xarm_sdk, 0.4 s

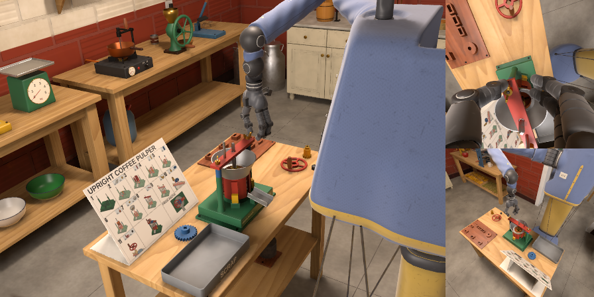R 555 -313 276, 0 0 -100, -92 40 0, 43, tips 0 -35 177, 15 30 178, -15 31 178. Base. Camera -177 1094 1057, 47 -75 -47, -86 -50 -6
arm.set_servo_cartesian([555.4, -313.2, 276.3, -180.0, -0.1, -113.4])
arm.set_gripper_position(237)
arm.move_thumb(0.0, -34.5, 176.9)
arm.move_index(15.2, 30.4, 177.8)
arm.move_middle(-15.2, 30.7, 177.6)
base.move(0.0, 0.0, 0.0)

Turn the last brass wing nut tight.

arm.set_servo_cartesian([535.1, -282.0, 276.4, -180.0, 0.0, -113.3])
arm.set_gripper_position(212)
arm.move_thumb(0.0, -29.3, 175.9)
arm.move_index(15.2, 30.1, 177.8)
arm.move_middle(-15.2, 30.8, 177.5)
base.move(-0.1, 0.0, 0.0)
